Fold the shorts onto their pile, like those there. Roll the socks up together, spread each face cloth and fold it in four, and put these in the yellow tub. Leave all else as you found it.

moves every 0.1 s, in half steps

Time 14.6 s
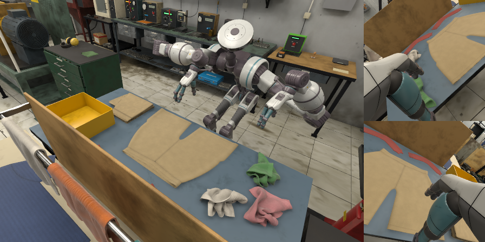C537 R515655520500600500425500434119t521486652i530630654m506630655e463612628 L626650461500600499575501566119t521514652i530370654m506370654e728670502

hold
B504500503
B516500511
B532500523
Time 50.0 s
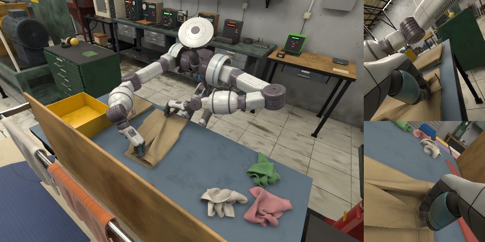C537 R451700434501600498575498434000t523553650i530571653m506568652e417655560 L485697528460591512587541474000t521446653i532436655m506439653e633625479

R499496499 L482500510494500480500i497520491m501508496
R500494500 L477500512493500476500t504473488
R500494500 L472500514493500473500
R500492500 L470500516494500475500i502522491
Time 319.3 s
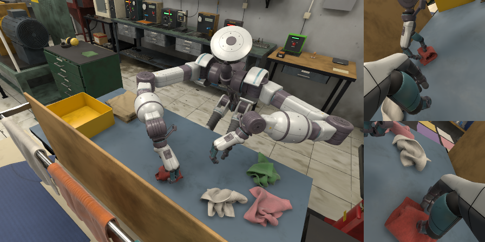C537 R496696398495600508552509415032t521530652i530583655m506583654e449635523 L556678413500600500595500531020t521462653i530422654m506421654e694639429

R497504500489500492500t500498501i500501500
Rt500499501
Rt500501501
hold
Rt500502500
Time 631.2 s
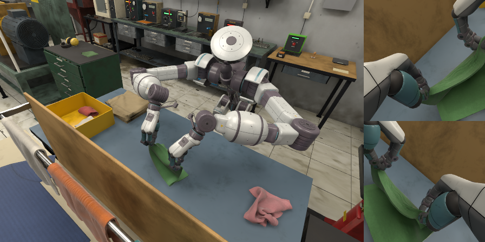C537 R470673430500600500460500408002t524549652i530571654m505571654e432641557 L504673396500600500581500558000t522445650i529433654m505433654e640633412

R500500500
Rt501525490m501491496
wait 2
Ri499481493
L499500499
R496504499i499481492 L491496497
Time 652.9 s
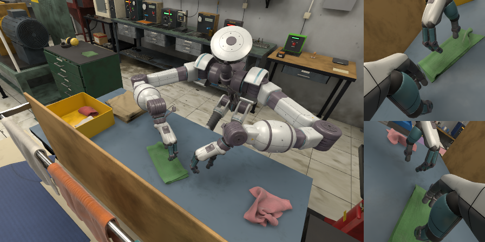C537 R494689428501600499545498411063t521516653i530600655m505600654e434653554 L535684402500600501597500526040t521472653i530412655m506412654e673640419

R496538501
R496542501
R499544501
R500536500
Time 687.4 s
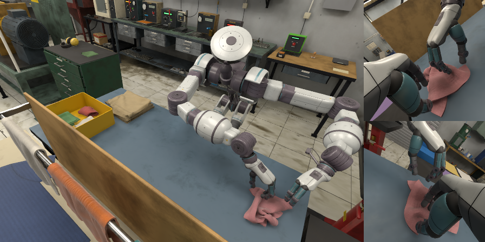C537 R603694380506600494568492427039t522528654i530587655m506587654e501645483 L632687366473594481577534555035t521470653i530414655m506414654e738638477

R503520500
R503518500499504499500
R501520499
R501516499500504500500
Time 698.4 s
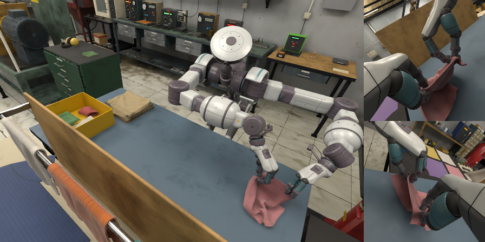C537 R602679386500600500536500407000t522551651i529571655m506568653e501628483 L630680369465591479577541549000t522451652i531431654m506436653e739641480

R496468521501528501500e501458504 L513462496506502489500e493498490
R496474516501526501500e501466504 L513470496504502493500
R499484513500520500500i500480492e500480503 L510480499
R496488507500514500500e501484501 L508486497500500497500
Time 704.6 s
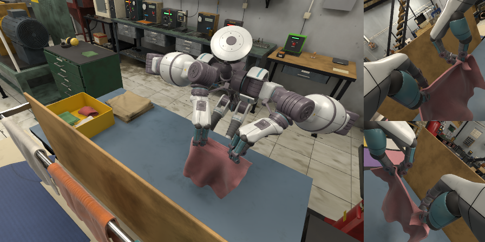C537 R525626386499600495489495401000t522552651i532570655m506568653e468599511 L554621365472595485583531545000t522451652i531431654m506436653e687622426

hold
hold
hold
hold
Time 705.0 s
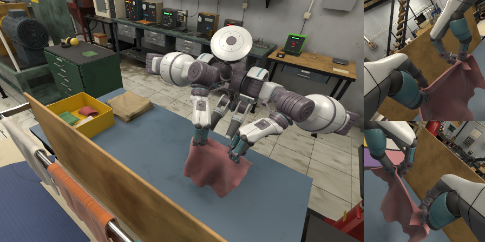C537 R525626386499600495489495401000t522552651i532570655m506568653e468599511 L554621365472595485583531545000t522451652i531431654m506436653e687622426

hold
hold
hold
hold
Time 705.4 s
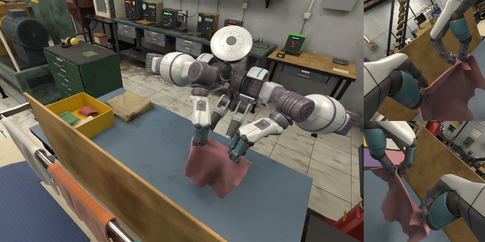C537 R525626386499600495489495401000t522552651i532570655m506568653e468599511 L554621365472595485583531545000t522451652i531431654m506436653e687622426

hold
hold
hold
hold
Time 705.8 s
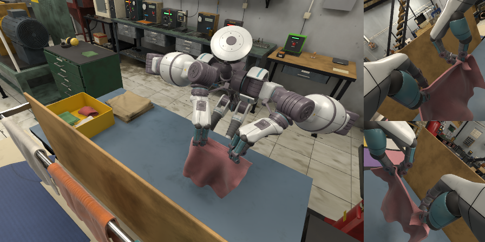C537 R525626386499600495489495401000t522552651i532570655m506568653e468599511 L554621365472595485583531545000t522451652i531431654m506436653e687622426

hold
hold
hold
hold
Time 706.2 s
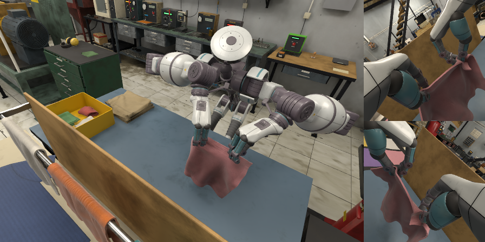C537 R525626386499600495489495401000t522552651i532570655m506568653e468599511 L554621365472595485583531545000t522451652i531431654m506436653e687622426

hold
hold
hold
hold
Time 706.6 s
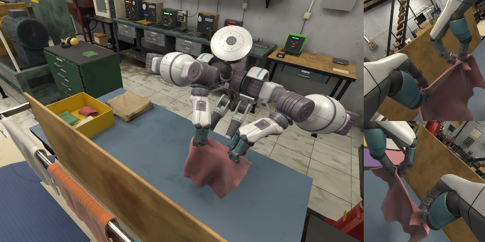C537 R525626386499600495489495401000t522552651i532570655m506568653e468599511 L554621365472595485583531545000t522451652i531431654m506436653e687622426

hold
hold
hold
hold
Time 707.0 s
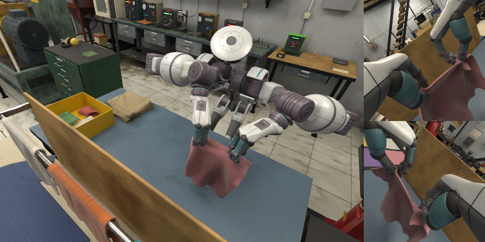C537 R525626386499600495489495401000t522552651i532570655m506568653e468599511 L554621365472595485583531545000t522451652i531431654m506436653e687622426

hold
R486504497500496500500 L487500499
R472508495500490500500 L473500496
R450514493500484500500 L452502495e463484483
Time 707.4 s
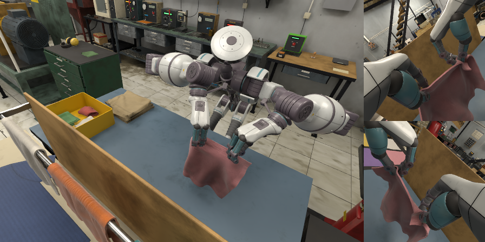C537 R523626385499600495492495400000t522552651i532570655m506568653e467601511 L552621365472595485583531545000t522451652i531431654m506436653e685622425

R441518492500480500500 L439502493
R431518491500478500500 L429500492500498500500
R428518491500478500500 L429502492
R426518489500478500500 L428504491
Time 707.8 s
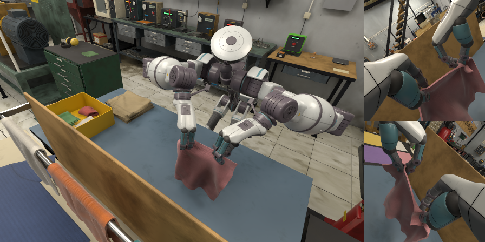C537 R510629384500600495506495400000t522552651i532570655m506568653e462607513 L539622363472595486583531546000t522451652i531431654m506436653e675619421

R428520491500480500500 L431502491
R428516491500484500500e486522509 L431502491e443484484
R428516491500486500500e487520510 L429502492499498499500
R429512492e490518507 L431502494
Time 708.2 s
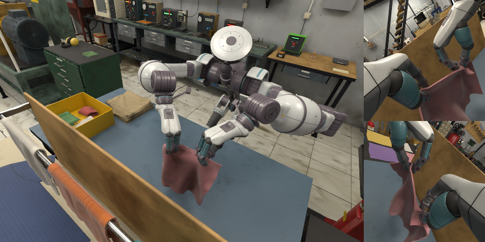C537 R498633382501600496517496401000t522552651i532570655m506568653e459613514 L526623362473595486583531546000t522450652i531431654m506436653e663616417

R431514494499496501500e490514507 L432504492
R432510492499498501500 L433502491499500501500
R433510493 L436504491
R432514495 L438508492
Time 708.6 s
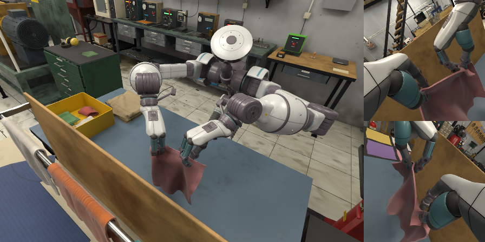C537 R483635380501600495520495402000t522552651i532570655m506568653e458615515 L511623360473595486583530547000t522450652i531431654m506436653e650614415

R432512492 L436508491
R432512492 L436508493
R435510495 L439508493
R436508496 L442506493
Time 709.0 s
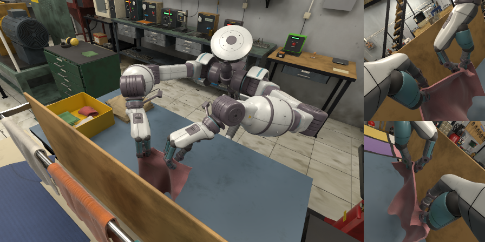C537 R472637379501600495520495402000t522552651i532570655m506568653e458617515 L499625359473595486583530547000t522450652i531431654m506436653e638614413

R438506495 L443506492
R443506495 L448506493
R452506498 L456506493
R465504499 L470504496
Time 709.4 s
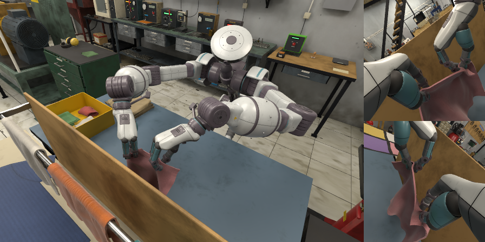C537 R459638378501600495520495402000t522552651i532570655m506568653e459618513 L487627358473595486583530547000t522450652i531431654m506436653e627614413

R477502500 L482502496
R489500500
L500498497
hold
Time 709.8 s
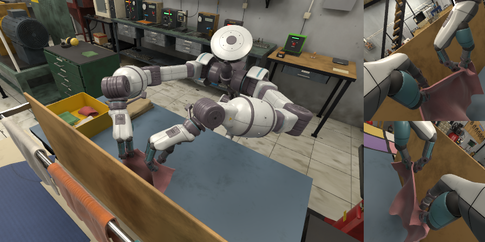C537 R456638378501600495520495402000t522552651i532570655m506568653e460618513 L484627358473595485583531547000t522450652i531431654m506436653e625614413

hold
hold
hold
hold
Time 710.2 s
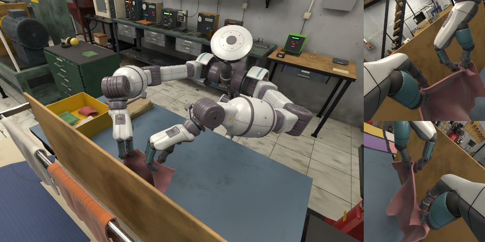C537 R456638378501600495520495402000t522552651i532570655m506568653e460618513 L484627358473595485583531547000t522450652i531431654m506436653e625614413

hold
hold
hold
hold
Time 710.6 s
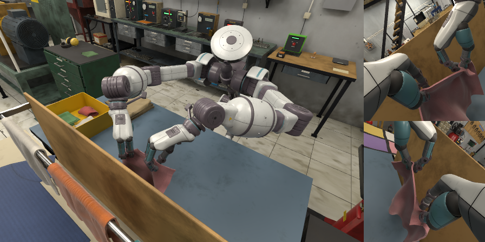C537 R456638378501600495520495402000t522552651i532570655m506568653e460618513 L484627358473595485583531547000t522450652i531431654m506436653e625614413

hold
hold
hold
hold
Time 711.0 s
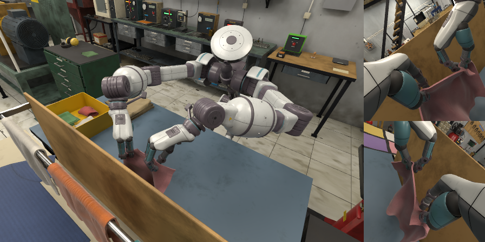C537 R456638378501600495520495402000t522552651i532570655m506568653e460618513 L484627358473595485583531547000t522450652i531431654m506436653e625614413

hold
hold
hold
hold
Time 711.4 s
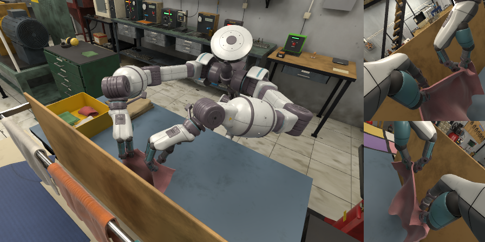C537 R456638378501600495520495402000t522552651i532570655m506568653e460618513 L484627358473595485583531547000t522450652i531431654m506436653e625614413

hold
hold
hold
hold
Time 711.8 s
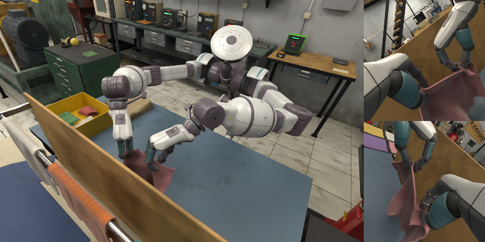C537 R456638378501600495520495402000t522552651i532570655m506568653e460618513 L484627358473595485583531547000t522450652i531431654m506436653e625614413

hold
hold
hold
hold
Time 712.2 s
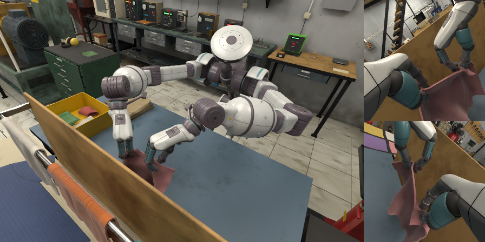C537 R456638378501600495520495402000t522552651i532570655m506568653e460618513 L484627358473595485583531547000t522450652i531431654m506436653e625614413

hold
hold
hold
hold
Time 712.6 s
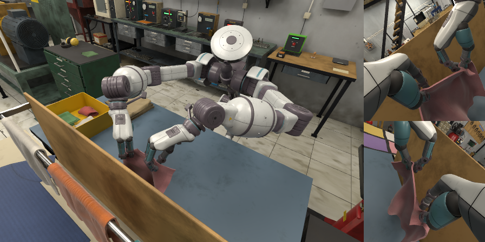C537 R456638378501600495520495402000t522552651i532570655m506568653e460618513 L484627358473595485583531547000t522450652i531431654m506436653e625614413

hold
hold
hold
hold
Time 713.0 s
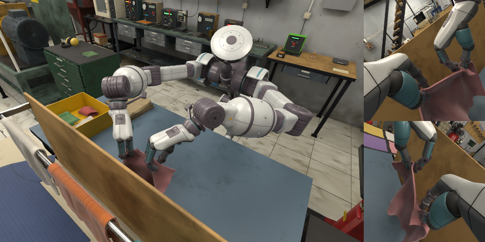C537 R456638378501600495520495402000t522552651i532570655m506568653e460618513 L484627358473595485583531547000t522450652i531431654m506436653e625614413

R499510501e494500506 L504508499e510496499
R500522503e490508507 L504520501
R503536506e483518517 L507534504
R507544510 L511540508
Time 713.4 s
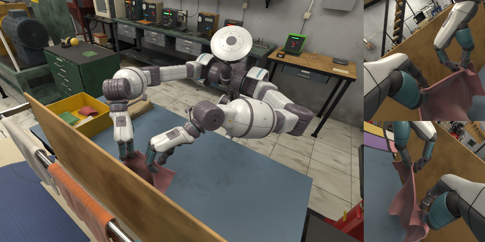C537 R457641378501600495520495402000t522552651i532570655m506568653e458620514 L484630358473595485583531547000t522450652i531431654m506436653e626615413

R517552525 L523550522
R529554539 L536552541
R543550559 L551548562e581518501
R554544570e444526574 L564544577e589514506
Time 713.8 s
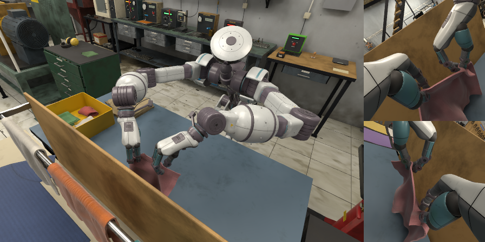C537 R462652385500600495520495402000t522552651i532570655m506568653e450626523 L490641366473595485583531547000t522450652i531431654m506436653e636619412

R557540576e450520571 L570542583e591516508
R556536572e460516564 L570538583e586516506
R553546569e464524557 L567548580e581520515
R550552563e469524554 L563554576503500500500e576524513
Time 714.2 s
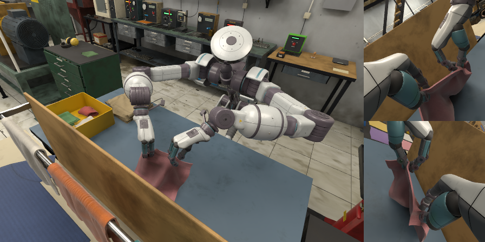C537 R473660399500600494520494402000t522552651i532570655m506568653e441630536 L503649382472595484583532546000t522450652i531431654m506436653e653622414

R544554560e474524550 L557562573499500504500e578532515
R540556559e478524545 L556564572496500510500e579540516
R536560555 L552572570494502511500e571544519
R532560551 L544570563496502510500
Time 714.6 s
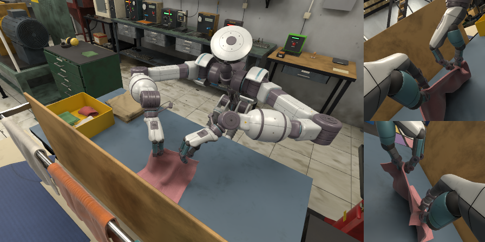C537 R481669410500600494520494402000t522552651i532570655m506568653e436635546 L512660395468593482581537546000t522450652i531431654m506436653e668630417

R523558548 L536570558496500507500
R519558547 L530570555497500506500
R514556542 L524568552
R513556541e488520535 L520566548
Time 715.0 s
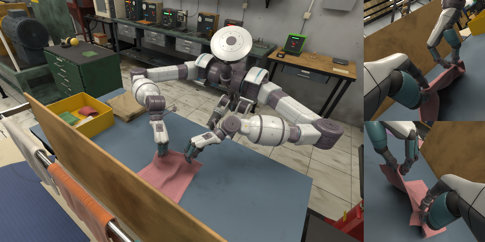C537 R486680419501600494520494402000t522552651i532570655m506568653e433641553 L518673406463590479579543545000t522450652i531431654m506436653e676639420

R509552537 L514560542
R502546533 L510556535e506518503
R497536525 L506544528
R496528518 L502534521
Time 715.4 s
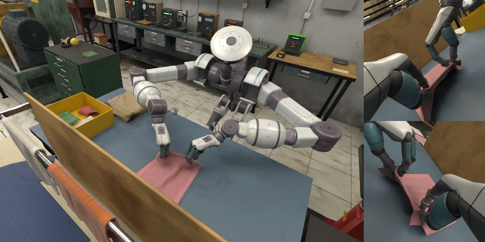C537 R487691426501600495520495402000t523552651i532570655m506568653e431645559 L521686414463590479579543545000t522450652i531431654m506436653e677643420

R497518511 L502522516
R497512509 L501516510
R499506504
hold
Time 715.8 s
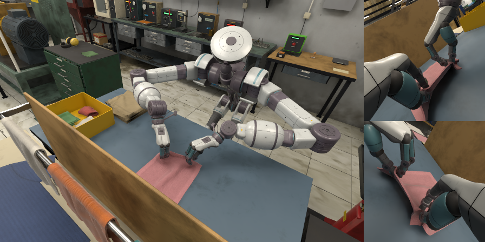C537 R487693428501600495520495402000t523552651i532570655m506568653e431646561 L521689417463590479579543544000t522450652i531431654m506436653e676645420

hold
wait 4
R500502503503506500500 L504502501
R503504506504512501500 L506506506500498500500
R506506508507518501500 L509508511499498501500
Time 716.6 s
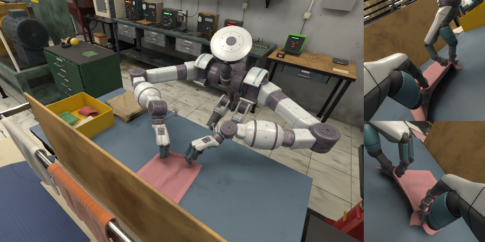C537 R487694429501600496516496401000t522552651i532570655m506568653e431646560 L521690417463590479579543545000t522450652i531431654m506436653e676645420

R507510513507522501500 L510510515499498501500
R509512514504526501500 L511512517499496501500
R506514514504528501500e500498500 L510514518
R504516513501526501500e501498499 L509516517500496500500
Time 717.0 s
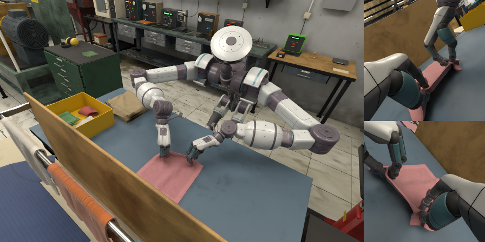C537 R488696431500600500499500400000t522552651i532570655m506568653e431646559 L522692420462590478577544546000t522450652i531431654m506436653e677648421

R503516511499524501500 L509516517500496500500
R504520510494522503500 L509518514501496499500
R503518508492518503500 L507516513501496499500m501506497
R501514507492512503500 L504510507501496499500
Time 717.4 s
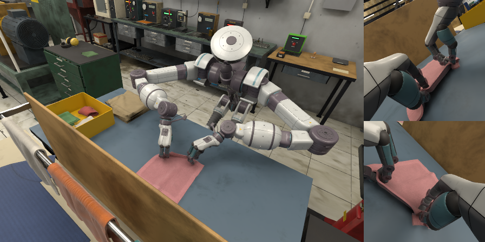C537 R489699433499600496484496401000t522552651i532570655m506568653e431648560 L524695423463590477576544549000t522450652i531431654m506436653e677650421

R499510504494508500500 L503508506
R499508501497504500500 L503504503500498497500
hold
L503500500501500499500
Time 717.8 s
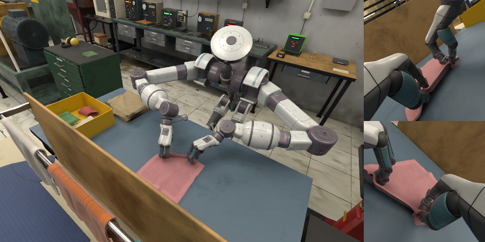C537 R489700434499600493480493402000t522552651i532570655m506568653e431649561 L524696424464590476575543550000t522450652i531431654m506436653e676650421

hold
hold
R499506504506500500500t503520492i497483493m500494498 L501500499t502477491i498517493m500505497
R500508508508500500500t501510497i498490496m500498499 L500500497t501488496i499510496m500500499
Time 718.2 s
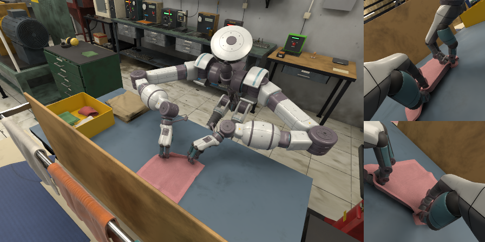C537 R489700434499600494480494402000t521552651i531570655m506568653e431649561 L524696424464591477575542550000t522450652i530431654m506436653e676650421

R500508508507500499500t500494501i499502499m500505501 L497498497t500503500i500499499m500492501
R500508506t500493502i500501500m500504502 L497498497t499505501i500499500m500494501
R500506506t501488502i499505500m501507502 L497496497t499509501i499496500m499492501
R501506507503500500500i499503501m500505502 L496496496t499507501m499496501
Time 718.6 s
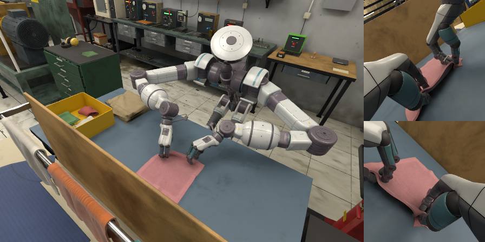C537 R489700435499600497480496402006t521546653i530573655m506572654e431649561 L523696423464591477576542550007t521455653i530428654m506428654e675650421

Rt500488501i499507500m500509501 L496498496t500507500i500495500m500495500
R503506506t500492501i500503500m500505501 L496498496t500502500i500498500m500498500
R503506506501498499500t500491501i500506500m500508501 L500500500t500503500i500496500m500496500
R503506506i500504500 L504500504t500504500i500496500m500496500
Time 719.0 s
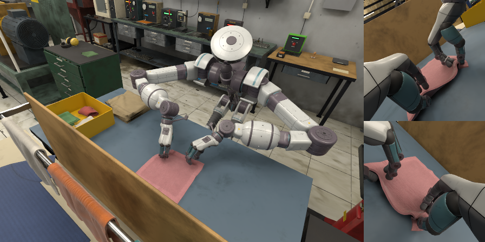C537 R490700436499600497479497402022t521537653i529579655m506579655e431648561 L523695423464591477576542550017t521461653i529423654m506423654e675650420

R503508506t500490500i500505500m500509500 L510502510501500499500
R503508506t500492500i500501500m500506500 L513502510503500497500
R503508506t500490500i500503500m500508501 L516500513503500494500
R501506507503500500500i500503500m500507501 L516500515504500493500
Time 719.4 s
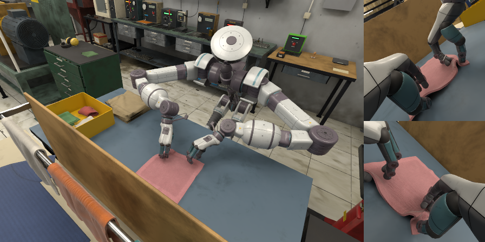C537 R490700437499600497480497402035t521530653i529583655m506586654e431649562 L525696425466592478576540551024t521464653i530420654m506420654e676649421

R501506507t501490500i501507500m500509501 L516498515506500491500e504480499
R503506506m500506500e497496503 L514498514506500491500
R503506506t501491500i500509500m500507500e497498506 L514494514507500490500
R503506506i500508500m500506500e499498504 L513494513506500491500
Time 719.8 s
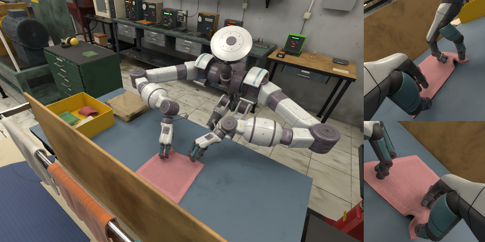C537 R490700439499600499479498402051t522521653i530591655m506594654e430648562 L529695428471594482578534552024t521464653i530420654m506420654e677646421

L507494507503500494500
Rt500503500i500497500m500500499 L503500503
Rt500512499i500490499m500495499 L500502500501500499500
Rt501522497i500484497m500492499
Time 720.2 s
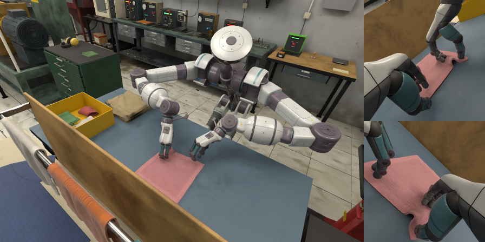C537 R490700439499600499479499402051t521522653i530591654m506595653e430648563 L530695430474595483579531552024t521464653i530420654m506420654e677645421

Rt502526495i500484496m500491499
Rt501516497i500490498
Rt500503500i500497500m500496500
Rt499495503i500501502m500498501
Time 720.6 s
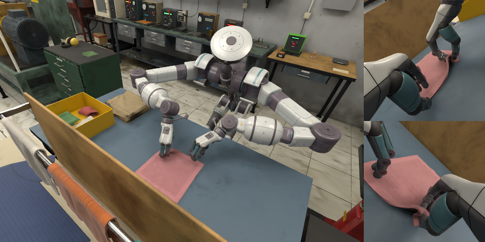C537 R490701439499600499480499402016t523545649i530577652m506586652e430648563 L530695429474595483579531552024t521464653i530420654m506420654e677645421

Rt499492503i500502502
Rm500499501
Ri500500501m500498501
Ri500500501m500499501
Rt500496502i500501501 Lt500501500i500499500m500499500
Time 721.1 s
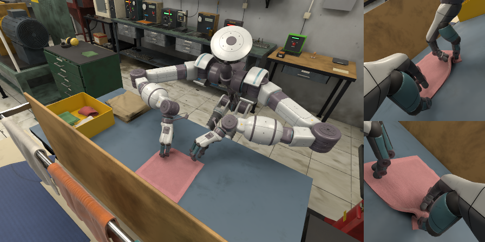C537 R490700439499600499480498402022t522539652i530578654m506584654e430648563 L530695429474595483579531552024t521464653i530420654m506420654e677645421

R500498500m500499500 L500494497
R500492500t500497501 L501488496i500498500m500498500
R500482500 L503480497t500502500i500498500m500497500
R500472500i500499500m500499500 L506478497m500498500
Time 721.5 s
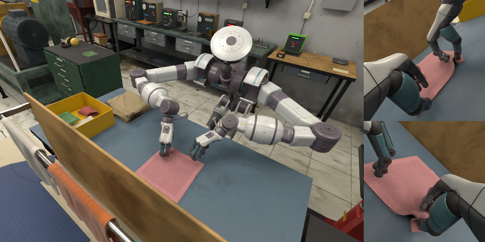C537 R490699439499600499480499402025t521535653i530579654m506583654e430647563 L530693429474595483579531552027t521466653i530418654m506418654e678644421

R501466504t500498500i500502500m500501500 L506476494501498499500t500504500i500497500m500497500
R501466507499504499500t500499500m500500501 L504476490504496496500t500502500i500498500m500499500
R503468514497510500500t500496500i500507500m500503500 L501478484507490490500t501504500i500496500m500496500
R506470520496516501500t500499500i500503500m500500501e497482506 L498480482513484484500t501501500i500499500m500498500
